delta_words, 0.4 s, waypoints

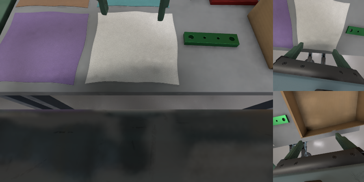R 450 177 195, 0 100 0, 100 0 0, 110. L -8 179 237, 0 100 0, 99 0 -14, 99. Base. Head 0 69. Camera 324, 0 93 36, 100 0 0

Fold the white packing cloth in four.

L left 25 down 15 away 9 cw 21 close 10 E501500
